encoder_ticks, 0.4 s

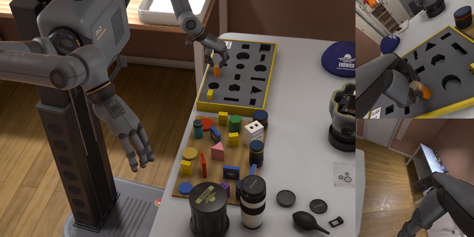R joints 63 138 -55 109 -73 65 -152, 420 -477 600, -1 0 -100, 87 -50 -1, 96, tips 17 -13 122, 29 106 123, 6 107 125, -18 107 121. L joints -7 99 -65 105 -51 -24 156, 320 467 108, 2 -1 -100, -97 -26 -1, 19, tips 17 -28 123, 25 -63 125, 6 -63 124, -14 -43 57. Torso joints 759. Base. Camera 895 -1243 1517, -30 66 -69, 93 35 -7
2761,3618,1426,3289,1222,2785,317,96,17,-13,122,29,106,123,6,107,125,-18,107,121,1970,3175,1307,3243,1469,1773,3818,19,17,-28,123,25,-63,125,6,-63,124,-14,-43,57,759,0,0,2048

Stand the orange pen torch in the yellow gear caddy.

2761,3618,1426,3288,1222,2785,317,96,17,-13,122,29,106,124,6,107,125,-18,107,121,1971,3153,1306,3225,1466,1774,3812,23,17,-24,123,25,-65,125,6,-65,124,-14,-43,57,759,0,0,2048
